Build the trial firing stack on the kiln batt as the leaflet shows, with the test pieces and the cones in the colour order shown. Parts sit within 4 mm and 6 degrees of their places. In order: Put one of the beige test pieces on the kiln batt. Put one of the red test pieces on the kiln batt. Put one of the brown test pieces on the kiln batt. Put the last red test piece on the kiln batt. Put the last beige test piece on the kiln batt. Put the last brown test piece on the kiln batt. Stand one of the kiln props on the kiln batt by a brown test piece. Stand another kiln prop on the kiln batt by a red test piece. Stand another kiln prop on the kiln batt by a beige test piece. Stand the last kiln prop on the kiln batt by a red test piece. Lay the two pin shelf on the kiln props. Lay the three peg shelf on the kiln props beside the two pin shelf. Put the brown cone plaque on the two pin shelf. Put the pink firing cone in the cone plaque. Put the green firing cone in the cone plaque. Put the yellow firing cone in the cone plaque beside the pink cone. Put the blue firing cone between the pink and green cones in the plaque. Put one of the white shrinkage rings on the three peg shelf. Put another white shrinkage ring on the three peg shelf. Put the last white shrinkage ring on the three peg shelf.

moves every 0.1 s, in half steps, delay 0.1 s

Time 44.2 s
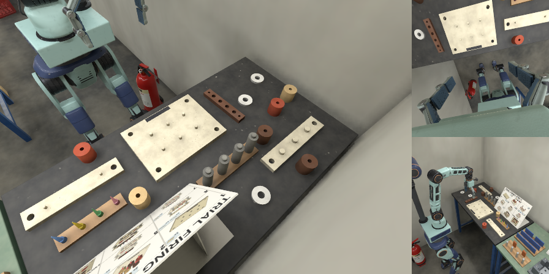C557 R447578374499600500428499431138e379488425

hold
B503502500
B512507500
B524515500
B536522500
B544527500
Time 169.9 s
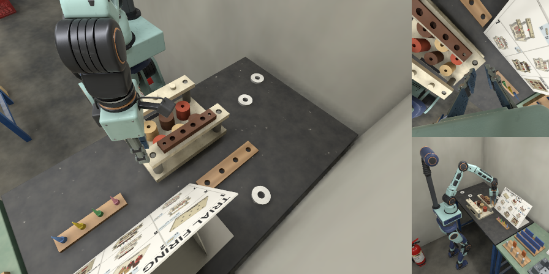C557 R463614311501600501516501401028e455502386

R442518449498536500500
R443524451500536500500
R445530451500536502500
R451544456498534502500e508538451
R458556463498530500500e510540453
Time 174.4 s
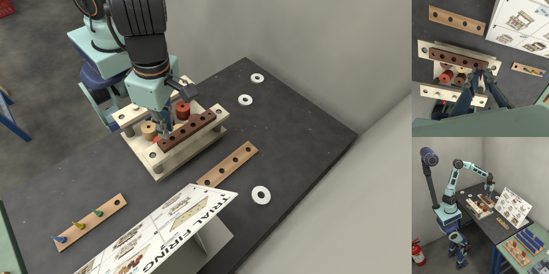C557 R480608326500600499467499406012e459498400

R577504565
R553522547
R527534525e521510509
R509526509500502498500
hold
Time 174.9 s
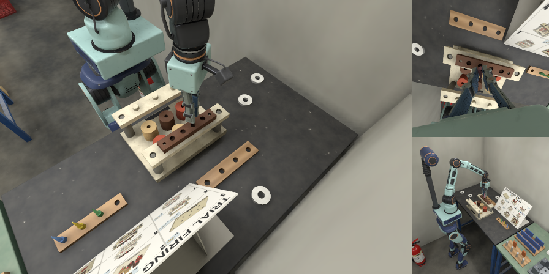C557 R493612339499600500467500406012e462497407

hold
R500500500
R502504498
R500508498
R500512498
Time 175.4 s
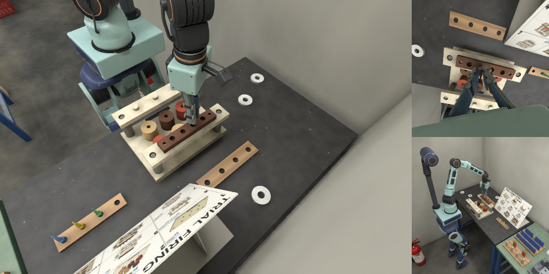C557 R494612339500600500466500406012e462498407

R500512498
R500510500
R500510500
R500510500
R500510500
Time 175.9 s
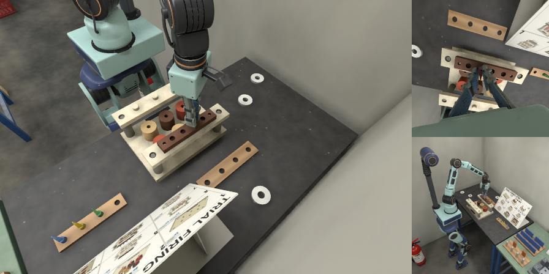C557 R494615339500600500466500406012e464499407

R500510500
R500510500
hold
hold
R500502500500500500515
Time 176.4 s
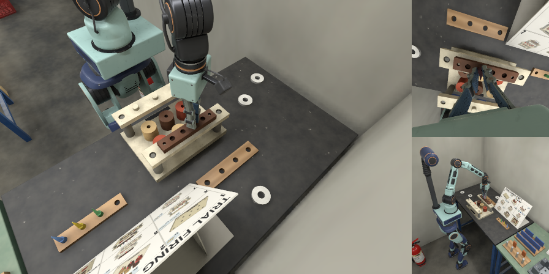C557 R494617339500600500466500406012e465499406

R500502500500500500512
hold
hold
hold
hold
R500482500
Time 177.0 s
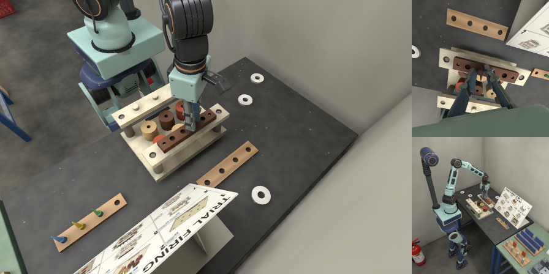C557 R494618339500600500466500406025e465499406

R500460500
R498432498
R493414493500502500500
R473418477500508500500
R450436460502512500503
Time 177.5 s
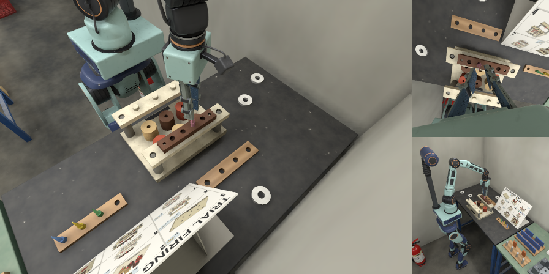C557 R493602338500600499465499406025e458496409

R434472444502516500500e498502480
R427508435500518500500
R425534435500518502500
R427542435500518502500
R427546437500518500500
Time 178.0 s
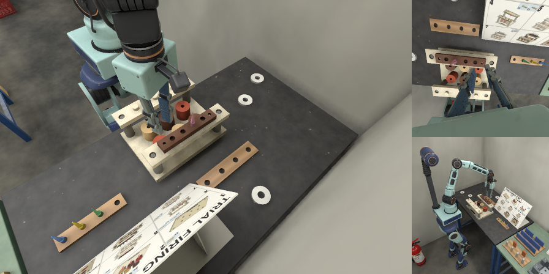C557 R475600322500600500451500413028e457496402

R427548437500518500500
R427548439498518500500e517532440
R431546439498518502500
R429546439498518502500
R429548437498518500500
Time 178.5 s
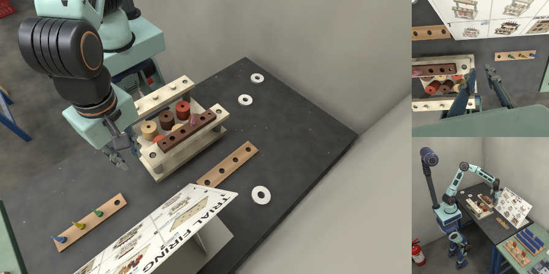C557 R456613305500600501437500422028e461505385

R429548439498518500500
R431550439498518500500
R432550442498516500500e488550432
R436550446498512500500
R454542460
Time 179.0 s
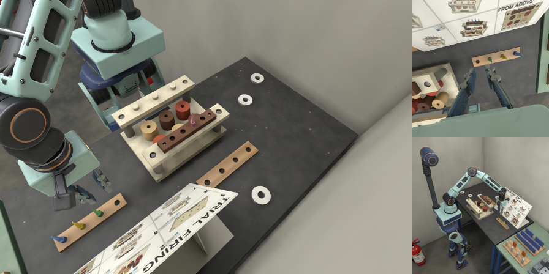C557 R437626289500600501425501433028e459517366

R473532477498502500500
R487516490
R496506498
hold
hold
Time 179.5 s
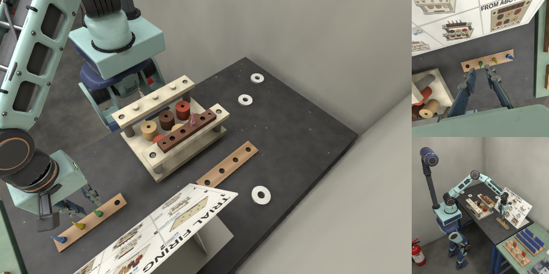C557 R432632284501600500424500435028e456523358

R502514498
R500530498
R500544498
R500550500
R500548500500502502500
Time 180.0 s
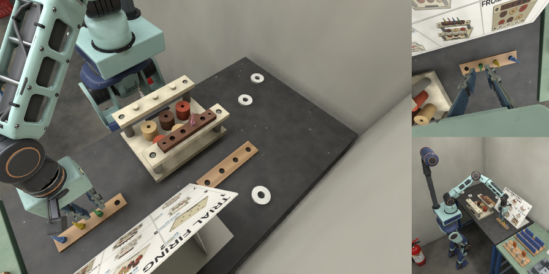C557 R432639284500600500424500435028e456525356

R500540502
R500528500
R498518500
R500508500
hold
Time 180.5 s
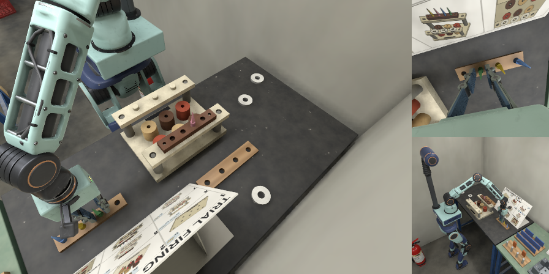C557 R432648284499600500424500435028e456530353

hold
R500500500500500500472
hold
hold
hold
